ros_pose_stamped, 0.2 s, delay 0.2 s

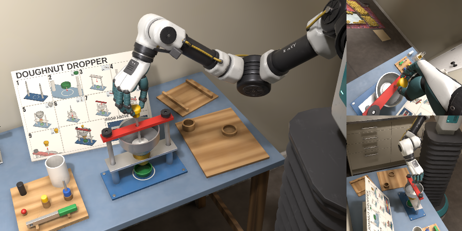R 510 -302 266, 0 1 -100, 77 64 1, 23, tips 15 28 124, 22 65 126, 3 66 126, -13 59 122, -28 60 109. Base. Camera 447 650 1000, -3 -78 -63, -99 8 -5
pose: {position: {x: 0.5100, y: -0.3020, z: 0.2662}, orientation: {x: -0.423, y: -0.906, z: -0.005, w: 0.004}}
gripper: {position: 0.0226}
thumb: {thumb_x: 0.0152, thumb_y: 0.0280, thumb_z: 0.1240}
index: {index_x: 0.0217, index_y: 0.0651, index_z: 0.1258}
middle: {middle_x: 0.0034, middle_y: 0.0660, middle_z: 0.1259}
ring: {ring_x: -0.0128, ring_y: 0.0588, ring_z: 0.1215}
little: {little_x: -0.0280, little_y: 0.0603, little_z: 0.1089}
base: {forward: 0.0000, left: 0.0000, turn_left: 0.000}

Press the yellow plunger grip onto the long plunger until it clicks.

pose: {position: {x: 0.5102, y: -0.3015, z: 0.2556}, orientation: {x: -0.423, y: -0.906, z: -0.004, w: 0.004}}
gripper: {position: 0.0074}
thumb: {thumb_x: 0.0162, thumb_y: 0.0460, thumb_z: 0.1190}
index: {index_x: 0.0207, index_y: 0.0551, index_z: 0.1228}
middle: {middle_x: 0.0044, middle_y: 0.0600, middle_z: 0.1239}
ring: {ring_x: -0.0128, ring_y: 0.0587, ring_z: 0.1215}
base: {forward: -0.0001, left: 0.0000, turn_left: 0.000}
